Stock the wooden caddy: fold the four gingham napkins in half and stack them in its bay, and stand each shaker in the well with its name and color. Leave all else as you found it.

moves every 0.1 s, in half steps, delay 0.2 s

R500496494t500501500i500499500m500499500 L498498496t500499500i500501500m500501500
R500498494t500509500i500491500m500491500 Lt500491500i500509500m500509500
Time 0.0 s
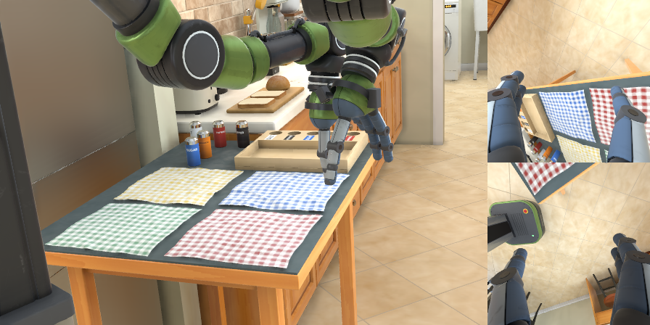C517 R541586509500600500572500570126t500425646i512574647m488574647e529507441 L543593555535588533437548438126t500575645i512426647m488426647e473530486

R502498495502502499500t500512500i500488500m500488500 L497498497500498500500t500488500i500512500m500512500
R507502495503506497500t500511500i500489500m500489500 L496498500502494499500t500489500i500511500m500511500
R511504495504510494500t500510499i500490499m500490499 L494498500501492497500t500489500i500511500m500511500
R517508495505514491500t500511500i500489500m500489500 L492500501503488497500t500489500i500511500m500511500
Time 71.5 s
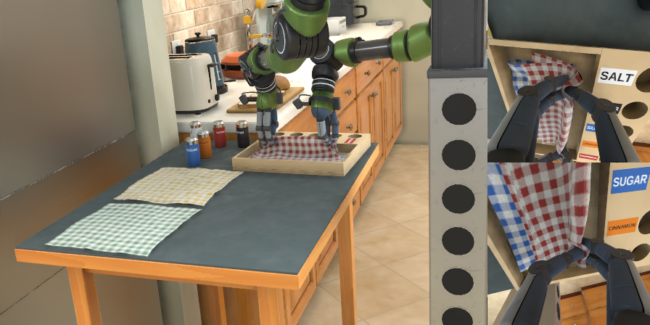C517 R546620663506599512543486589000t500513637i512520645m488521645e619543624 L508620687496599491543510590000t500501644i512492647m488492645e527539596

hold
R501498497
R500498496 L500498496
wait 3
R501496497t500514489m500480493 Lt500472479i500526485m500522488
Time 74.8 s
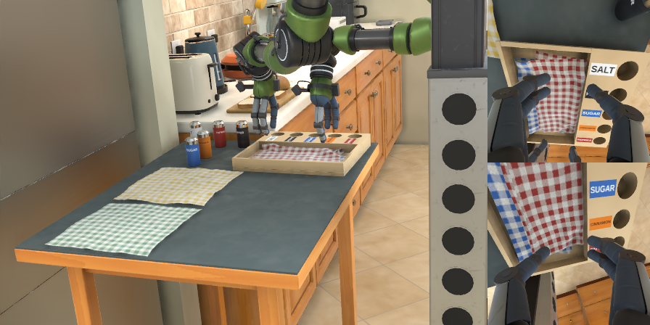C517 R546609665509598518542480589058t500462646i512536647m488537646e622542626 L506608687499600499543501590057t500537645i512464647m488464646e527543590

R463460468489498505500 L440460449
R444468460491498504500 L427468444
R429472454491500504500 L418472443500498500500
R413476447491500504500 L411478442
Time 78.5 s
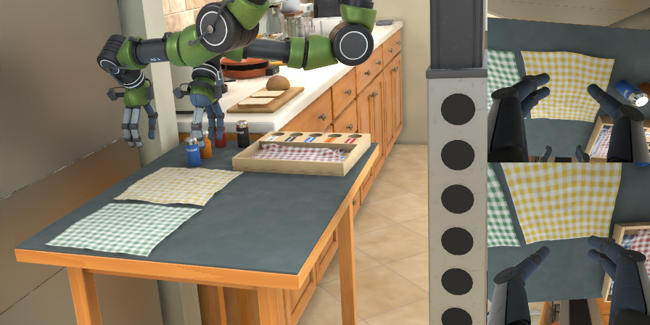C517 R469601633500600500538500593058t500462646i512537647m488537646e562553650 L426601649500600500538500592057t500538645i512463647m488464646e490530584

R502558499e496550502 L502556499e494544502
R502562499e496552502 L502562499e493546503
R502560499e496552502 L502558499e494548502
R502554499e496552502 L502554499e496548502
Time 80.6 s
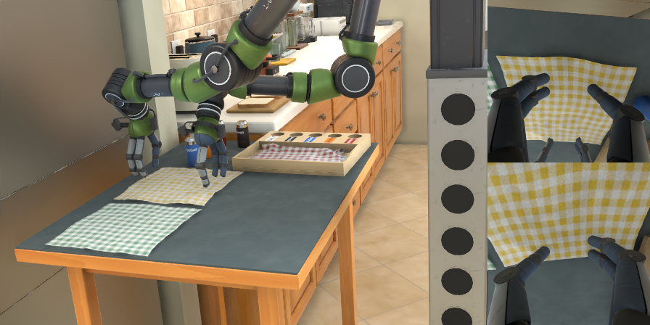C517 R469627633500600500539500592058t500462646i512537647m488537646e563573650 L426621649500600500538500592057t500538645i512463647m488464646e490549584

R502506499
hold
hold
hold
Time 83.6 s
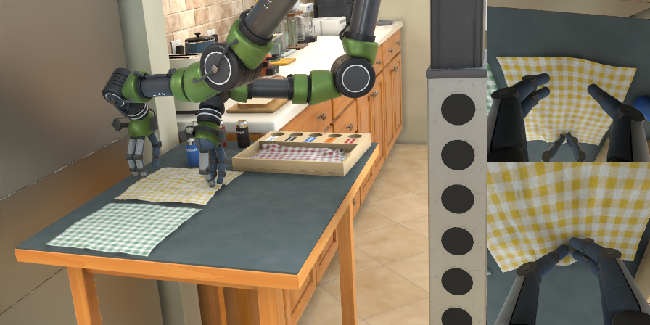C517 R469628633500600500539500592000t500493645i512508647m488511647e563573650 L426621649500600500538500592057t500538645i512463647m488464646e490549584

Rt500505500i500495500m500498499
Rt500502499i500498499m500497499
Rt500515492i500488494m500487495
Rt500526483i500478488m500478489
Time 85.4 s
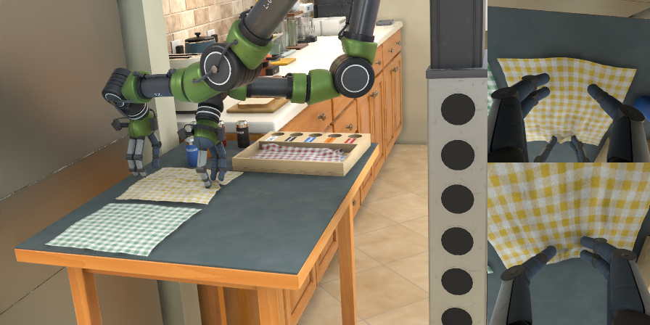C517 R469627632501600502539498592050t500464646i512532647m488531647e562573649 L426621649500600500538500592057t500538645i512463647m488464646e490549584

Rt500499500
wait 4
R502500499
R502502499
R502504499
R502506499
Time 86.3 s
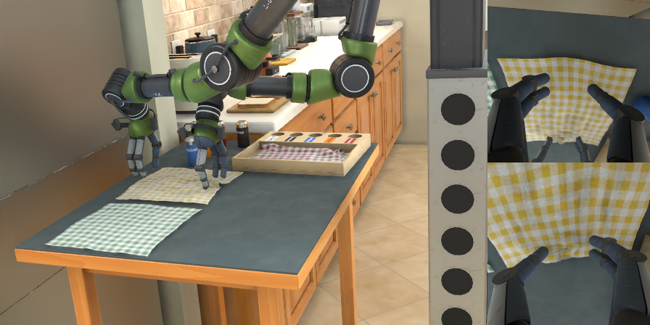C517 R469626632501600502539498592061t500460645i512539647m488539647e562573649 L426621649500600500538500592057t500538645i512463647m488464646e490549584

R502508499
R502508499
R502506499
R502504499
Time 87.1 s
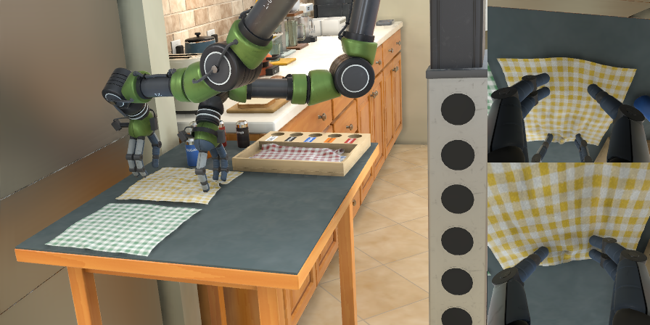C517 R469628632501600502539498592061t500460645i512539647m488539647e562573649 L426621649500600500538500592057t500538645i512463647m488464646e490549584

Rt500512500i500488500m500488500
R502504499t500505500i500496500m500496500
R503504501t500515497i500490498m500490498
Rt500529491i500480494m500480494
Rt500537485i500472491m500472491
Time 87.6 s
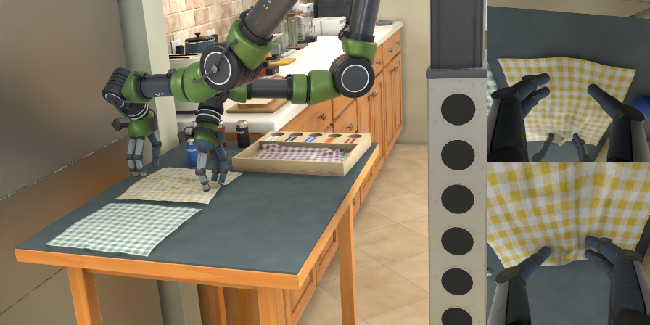C517 R469629632501600502539498592049t500465645i512532647m488532647e562573649 L426621649500600500538500592057t500538645i512463647m488464646e490549584

Rt500530487i500475492m500475492
Rt500514496i500485497m500486497
Rt500500504i500495501m500496501
Rt500495506i500500502m500500502
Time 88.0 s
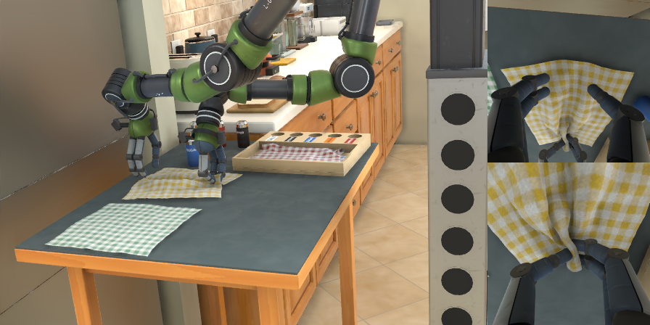C517 R469629632501600502539498592000t500498634i512509640m488509640e562573649 L426621649500600500538500592057t500538645i512463647m488464646e490549584

Rt500493506i500501502m500501502
Rt500493505i500503502m500502502
Rt500493505m500503503
Rt500495503i500503502m500503502
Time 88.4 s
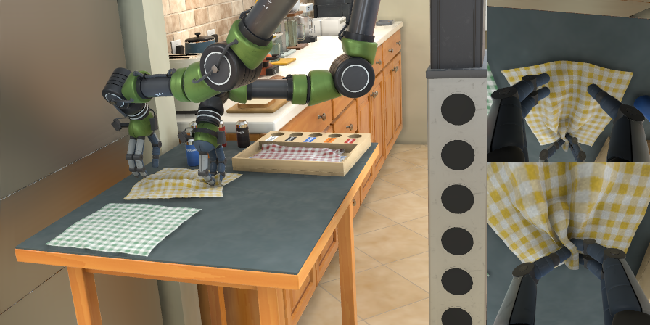C517 R469629632501600502539498592000t500492641i512510644m488510643e562573649 L426621649500600500538500592057t500538645i512463647m488464646e490549584

Rt500496502
Rm500502501
Rt500497502m500502501
Ri500502501m500502501
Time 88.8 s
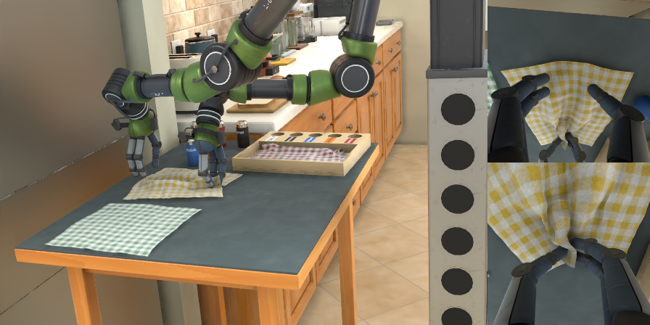C517 R469629632501600502539498592007t500488644i512512646m488512645e562573649 L426621649500600500538500592057t500538645i512463647m488464646e490549584

Rt500497501
Rt500498501i500501501
Rt500502499i500497499m500498499
R502500499t500508497i500493498m500494498
Rt500512494i500489496m500490496
Rt500511495
Rm500493498
hold
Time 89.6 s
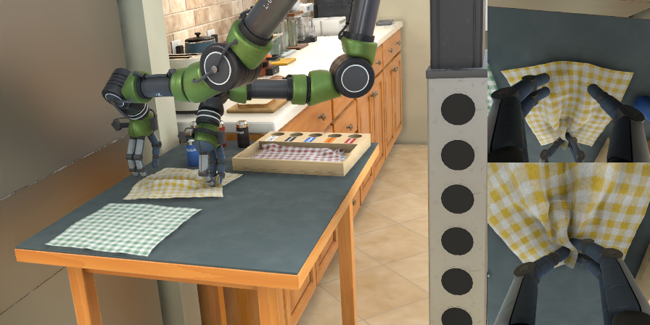C517 R469629632501600502539498592000t500494641i512507644m488508644e562573649 L426621649500600500538500592057t500538645i512463647m488464646e490549584

hold
R502498499t500507498i500494498
hold
Rt500507497m500493497
R502496499498500501500t500508497m500492497
R502492499496500502500i500493497
R502488499
R502482499496500502500
R502480499t500508496i500492497m500491496
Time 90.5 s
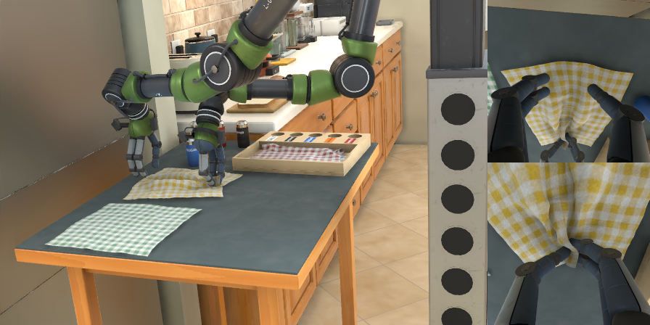C517 R469629632501600501539498592000t500495642i512507644m488508645e562573649 L426621649500600500538500592057t500538645i512463647m488464646e490549584

R502476499
R502478499
R502480499
R502486499
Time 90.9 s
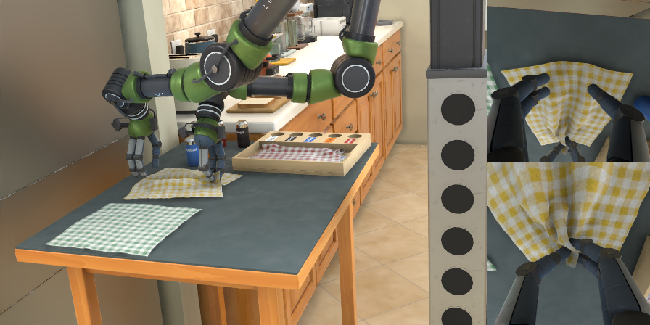C517 R469626632500600500539500592000t500495642i512506645m488508645e563573650 L426621649500600500538500592057t500538645i512463647m488464646e490549584

R502490499
R502494499
hold
hold
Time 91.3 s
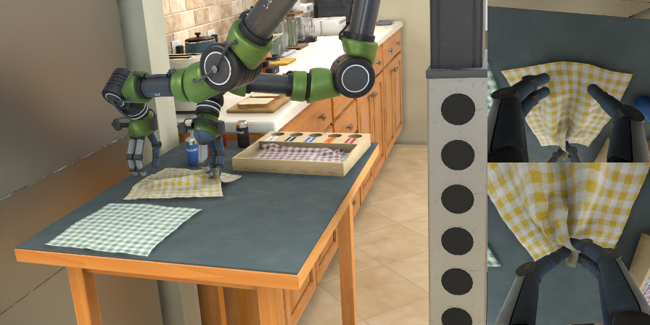C517 R469623632500600500539500592000t500495642i512506645m488508645e562573650 L426621649500600500538500592057t500538645i512463647m488464646e490549584

R502494499
R502488499
R502478499
R504470498
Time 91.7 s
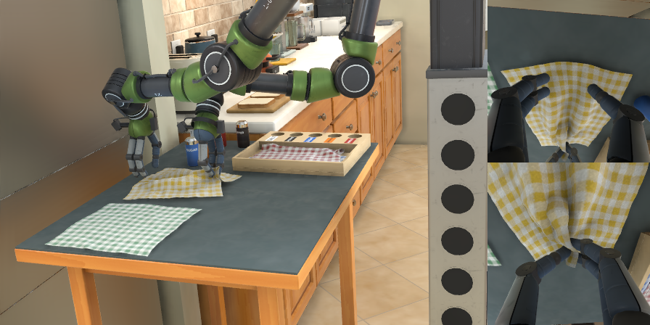C517 R469622632500600500539500592000t500495642i512506645m488508645e562573650 L426621649500600500538500592057t500538645i512463647m488464646e490549584

R504464498
R504462498
R504462498
R504464498
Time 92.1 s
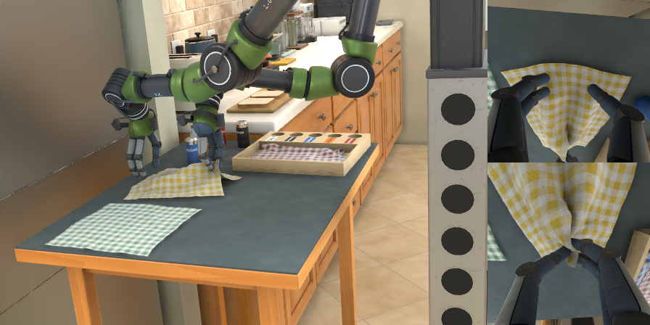C517 R469617632500600500539500592000t500495642i512506645m488508645e562573650 L426621649500600500538500592057t500538645i512463647m488464646e490549584

R502470499
R502476499
hold
hold
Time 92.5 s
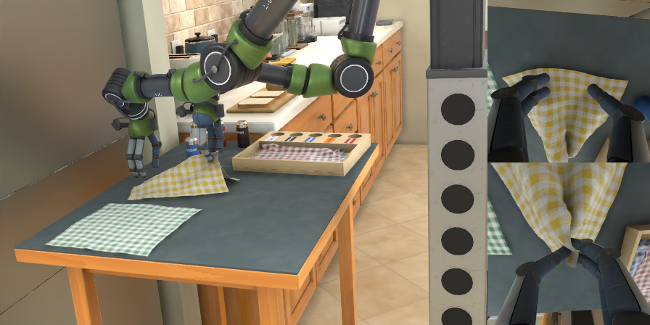C517 R469612632500600500539500592000t500495642i512506645m488508645e561572650 L426621649500600500538500592057t500538645i512463647m488464646e490549584

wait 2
L506504498500498500500
L508510494
L513518490498498501500
L515524489
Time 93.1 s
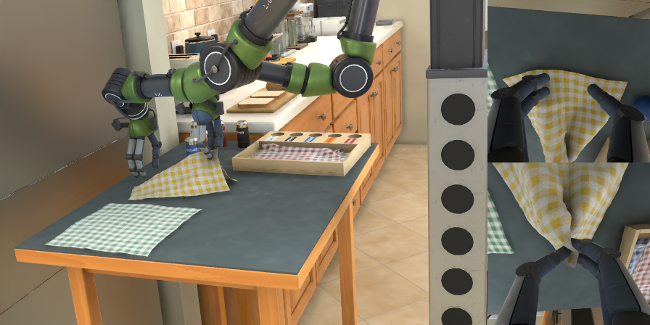C517 R469611632500600500539500592000t500495642i512506645m488508645e561572650 L426621649500600500538500593057t500538645i512463647m488464646e490550584

L517528489496498502500
L517528489
L515522489
L511516491
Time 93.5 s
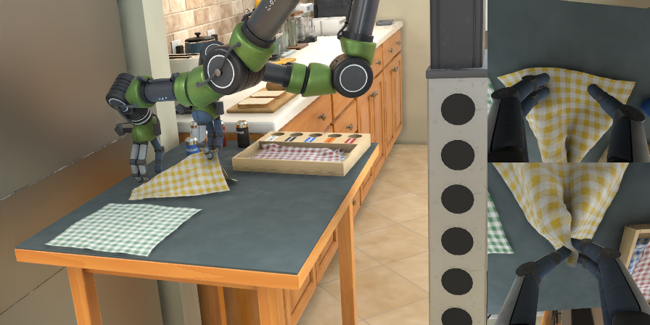C517 R469611632500600500539500592000t500495642i512506645m488508645e561572650 L429626648499600499537501593057t500538645i512463647m488464646e492552583

L508510494
hold
hold
L504502498t500496500i500504500m500504500
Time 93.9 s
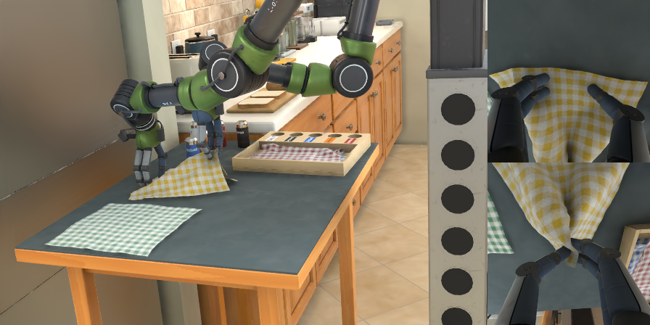C517 R469611632500600500539500592000t500495642i512506645m488508645e561572650 L430628646499600498536502593057t500538645i512463647m488464646e493553582

Li500503500m500502500
L504504498498500501500t500486498i500511499m500510499
L503504497t500473492i500520495m500520495
Lt500463486i500528492m500528492
Lt500469487i500525492m500526492
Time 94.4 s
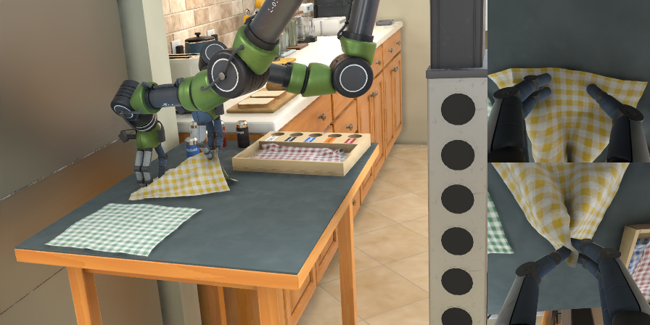C517 R469611632500600500539500592000t500495642i512506645m488508645e561572650 L430629647499600499536502593046t500532645i512469646m488469646e493553582

Lt500513506i500492504m500492504
Lt500524511
Li500482506
Li500490502m500491502
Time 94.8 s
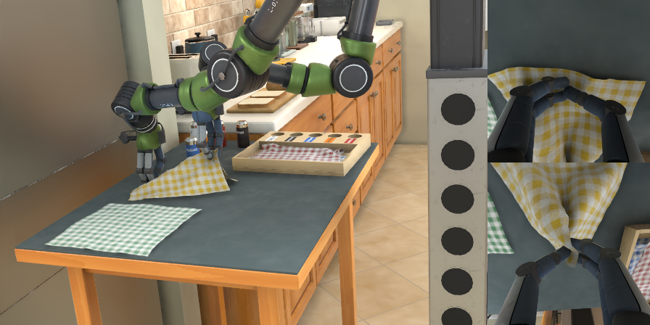C517 R469611632500600500539500592000t500495642i512506645m488508645e561572650 L430629646499600498536503593006t500510639i512487643m488487643e493553582

Lt500508502i500494501m500495501
L502498499t500508502i500498500m500498500
Lt500509502
Lt500509502
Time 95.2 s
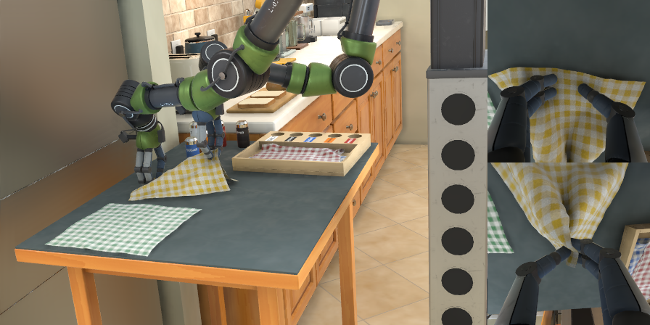C517 R469611632500600500539500592000t500495642i512506645m488508645e561572650 L430629646499600498536502593032t500523644i512473647m488474647e493553582

hold
hold
Lt500505501
hold
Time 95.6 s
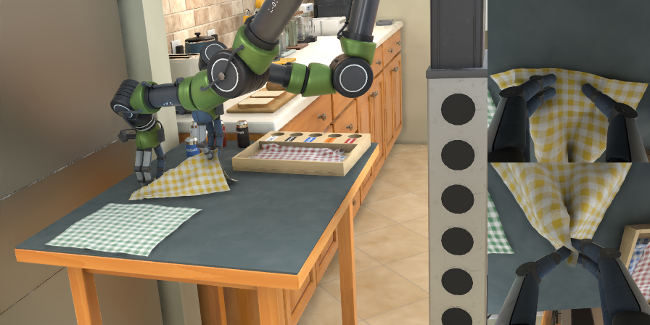C517 R469611632500600500539500592000t500495642i512506645m488508645e561572650 L430628646499600498536502593039t500529646i512473646m488473646e493553582

R502496499 L504504500t500504501
R502494499 Lt500503501
R502488499 L504506500
R503484501
R501482502 Lt500503501
R501480502
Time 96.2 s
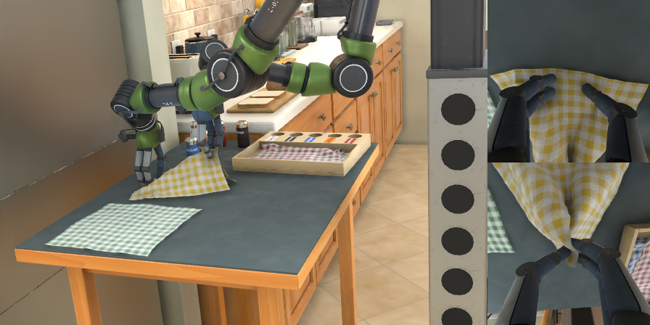C517 R470610632500600500539500592000t500495642i512506645m488508645e561572650 L430628646499600498536502593038t500528646i512473646m488473646e493553582

R500482500
R502482499
R502486499
R502488499
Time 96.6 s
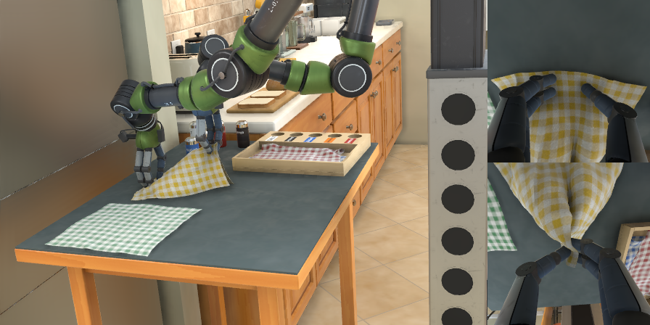C517 R469607632500600500539500592000t500495642i512506645m488508645e560572650 L430628646499600498536502593038t500528646i512473646m488473646e493553582

hold
Lt500503500
hold
hold
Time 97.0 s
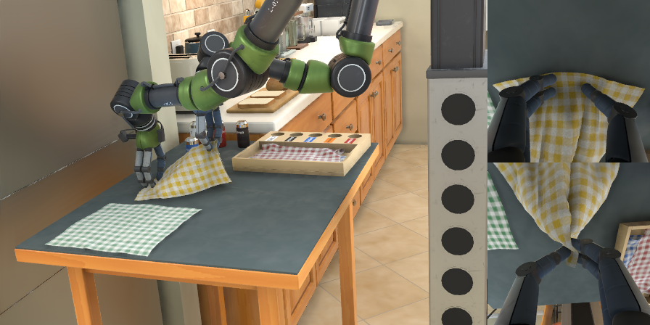C517 R469605632500600500539500592000t500495642i512506645m488508645e560572650 L430629646499600498536502593038t500528645i512473646m488473646e493553582

hold
R500500500 Lt500497501i500505500m500505500
R500502500 Lt500491500
R498506501
R498506501 Lt500499500i500505500m500505500
R498508501 Lt500502500i500505500m500504500
R500508500 Lm500505500
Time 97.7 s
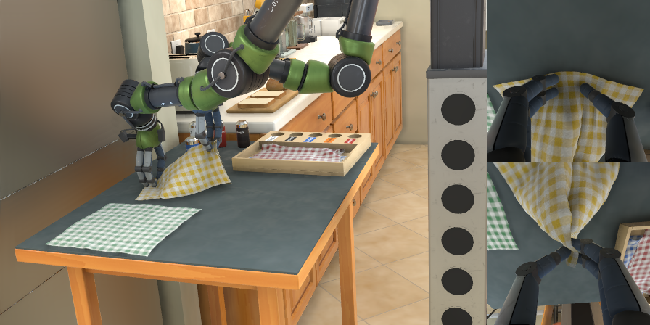C517 R469606632500600500539500592000t500495642i512506645m488508645e560572650 L430628647499600499536502593030t500525646i512477646m488477646e493553582

R499508498 Lt500487496i500507497m500508497
Lt500473489i500516493m500516493
R502504499 Lt500464482i500523489m500523489
R502502499 Lt500475487i500518492m500518492
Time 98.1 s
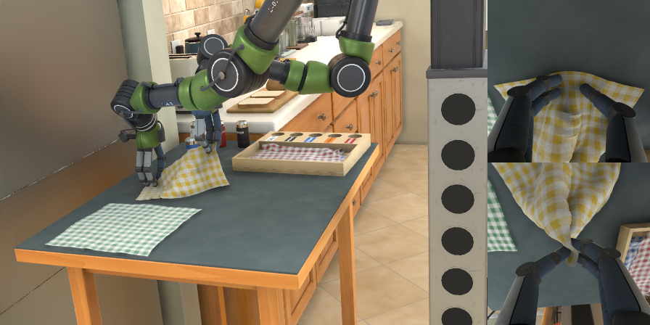C517 R469607632500600500540500592000t500495642i512506645m488508645e560572650 L430629646499600498536502593020t500521644i512484645m488484645e493553582

L502498499t500490496i500509497m500510497
Lt500496500i500504500m500505500
Lt500501503i500501502m500501502
Lt500503504i500499502m500499502
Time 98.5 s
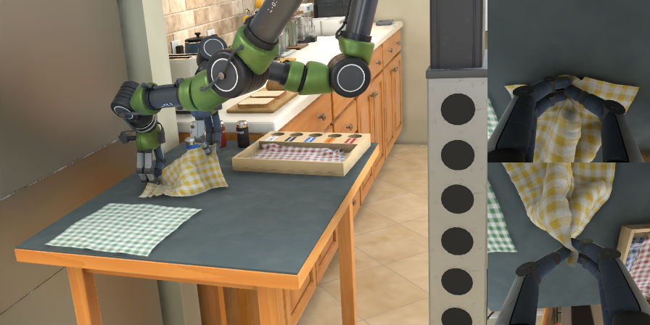C517 R469608632500600500539500592000t500495642i512506645m488508645e560572650 L430629646499600498536503593000t500504638i512494642m488493642e493553582

Lt500504504i500498502m500498502
Lt500504503
Lt500504502
Lt500503502i500498501m500498501
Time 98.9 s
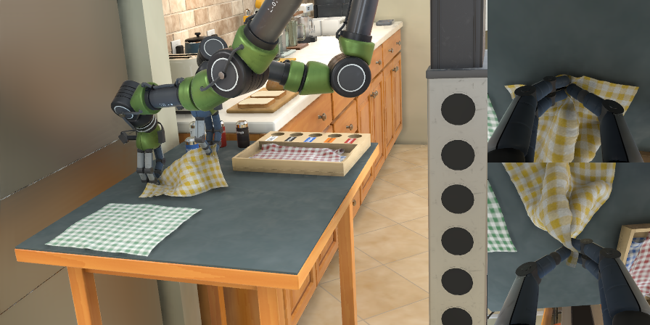C517 R469608632500600500539500592000t500495642i512506645m488508645e560572650 L430629646499600498536503593000t500507642i512492644m488492644e493553582

Lt500504502
Li500497501m500497501
Li500498501m500498501
Lt500504502
Rt500509496m500490496
Rt500511495i500490496m500489496 Lt500499500i500502500m500502500
Rm500488495 Lt500493497i500507498m500507498
Rt500512494 Lt500487493i500512495m500512495
Ri500490495 Lt500487493m500512495
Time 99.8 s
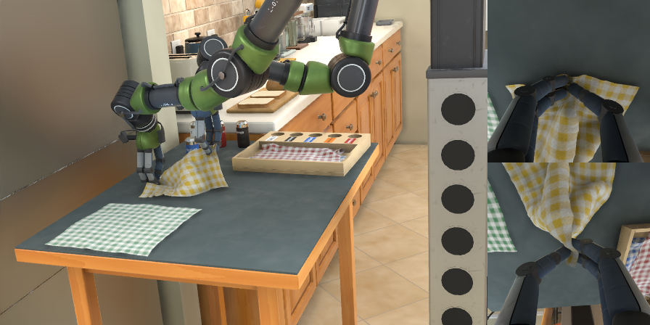C517 R469608632500600500539500592000t500495642i512506645m488508645e560572650 L430629646499600498536503593000t500507643i512492645m488491645e493553582

Li500510496
Lt500489495
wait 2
L502498499502500499500
L502494499504500498500m500511496
L501490497506500498500
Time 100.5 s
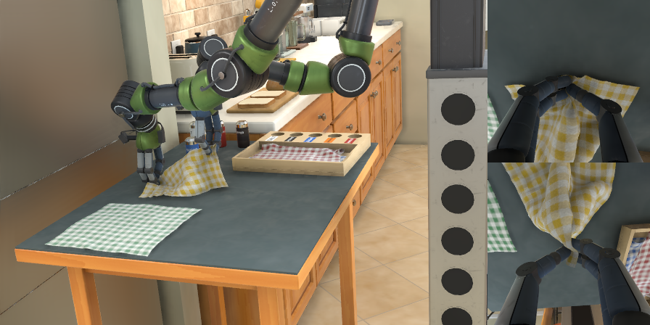C517 R469608632500600500539500592000t500495642i512506645m488508645e560572650 L430629646499600498536502593000t500505642i512495644m488493645e493553582

L499486498
L498480501m500511495
L498476501i500510496
L496470502t500488494
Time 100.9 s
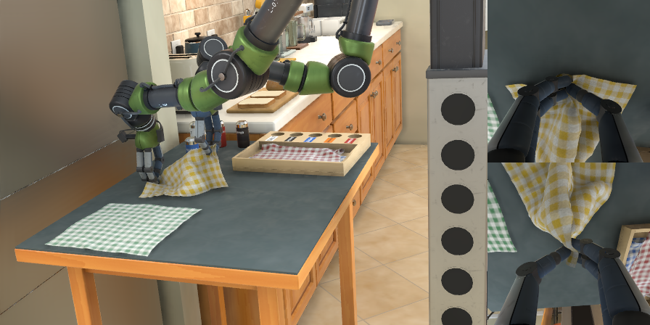C517 R469608632500600500539500592000t500495642i512506645m488508645e560572650 L430628646500600500536500593000t500505642i512495644m488494645e493553581

L496470502
L494470502
L494470502m500512495
L496474502
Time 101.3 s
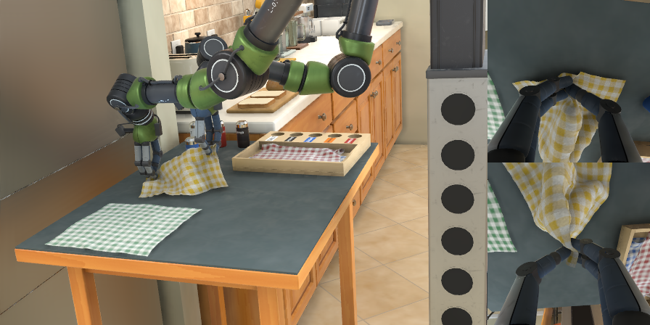C517 R469608632500600500539500592000t500495642i512506645m488508645e560572650 L429623647500600500536500593000t500504642i512498644m488493645e493553581

L498480501
L500486500
hold
hold
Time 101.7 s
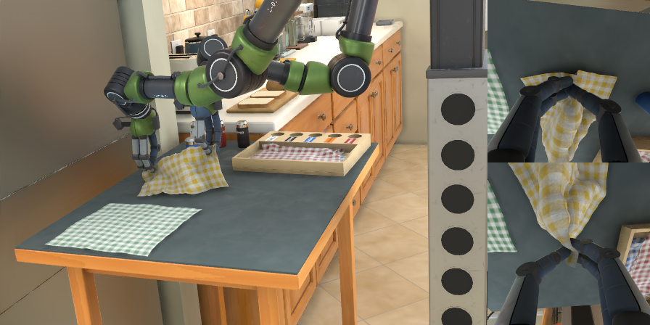C517 R469608632500600500539500592000t500495642i512506645m488508645e560572650 L428619647500600500536500593000t500504642i512498644m488494645e492553581

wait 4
L504500500
hold
hold
hold
L502494499
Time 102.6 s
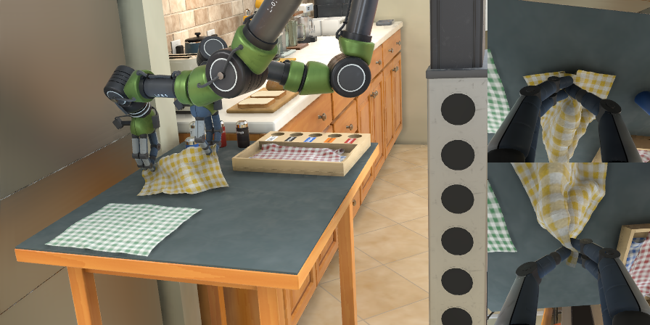C517 R469608632500600500539500592000t500495642i512506645m488508645e560572650 L428619647500600500536500593000t500504642i512498644m488494645e493553582

R504500498 L502488499
L500480500500498500500
R506500498 L501474502
R507500495500498500500 L501468502
R507500495 L501464502
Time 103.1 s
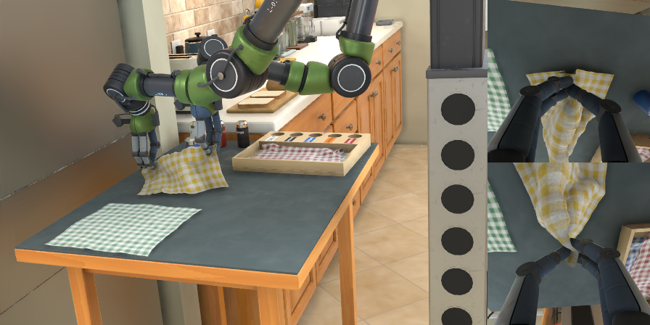C517 R469608632500600500539500592000t500495642i512506645m488508645e560572650 L428617647500600500536500593000t500504642i512498644m488494645e493553581

R508500494 L501462502
L501462502
R507500497500498500500 L501464502
R507500497 L501466502
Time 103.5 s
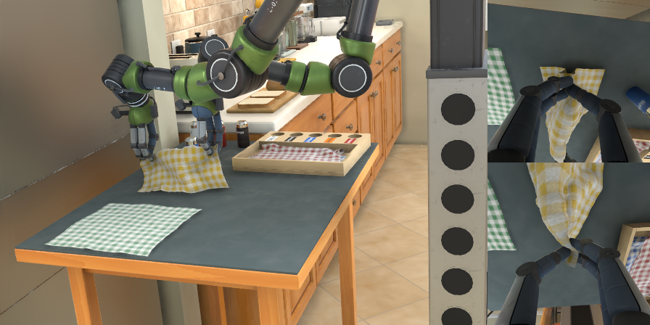C517 R470608632500600500539500592000t500495642i512506645m488508645e561572649 L428611648500600500536500593000t500504642i512498644m488494645e493553582

L501472502
R505500496 L501480502
hold
hold
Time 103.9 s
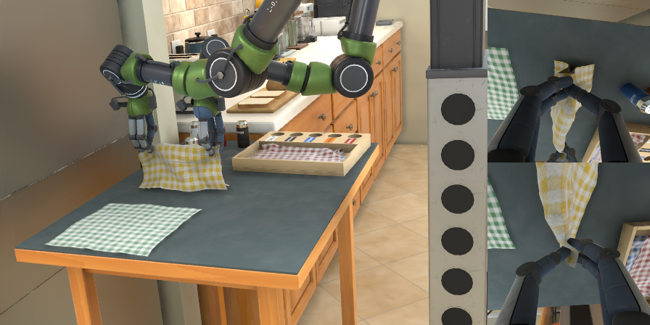C517 R471608631500600500538500593000t500495642i512506645m488508645e562572649 L428607648500600500536500593000t500504642i512498644m488494645e492552582

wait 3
R502492499e498494501 L502492499e496492502
R502480499e498480501 L502478499e496478502
R502460499e498464501 L502460499e496460502
R502444499e496450500 L502442499e496448502
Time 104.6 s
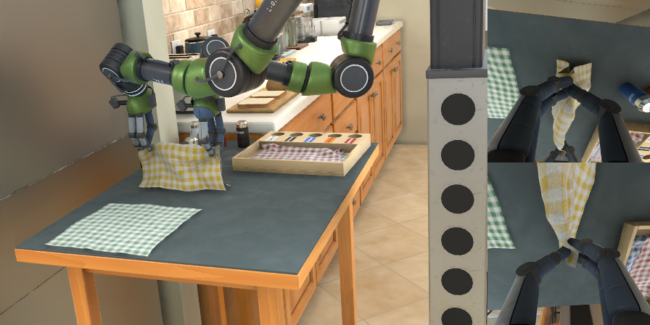C517 R471608631500600500538500593000t500495642i512506645m488508645e562572649 L428606648500600500536500593000t500504642i512498644m488494645e492551582

R502434499e496446500 L504434498e496444502
R502438499e496446500 L503436497e496444502
R502444499e497446499 L503444497e496444502
R502448499e498446501 L502448499e496442502
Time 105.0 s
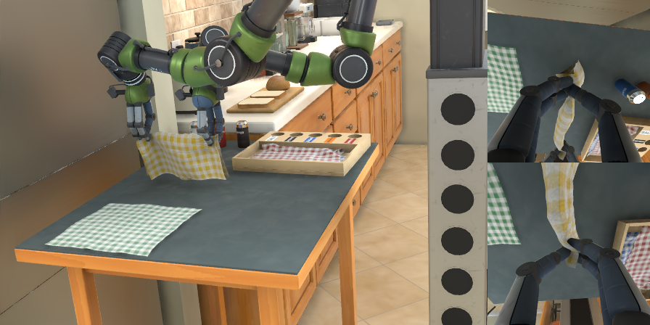C517 R471600631500600500538500593000t500495642i512506645m488508645e561566649 L427598648500600500536500593000t500504642i512498644m488494645e492545582

R502450499e500446500 L502452499e497442503
R502462499e502450499 L502460499e497446503
hold
hold
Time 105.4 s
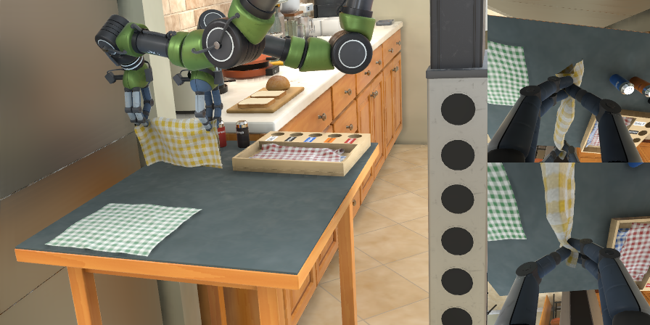C517 R471590631500600500538500593000t500495642i512506645m488508645e561554649 L427588648500600500536500593000t500504642i512498644m488494645e492534582

hold
R502496499
hold
hold
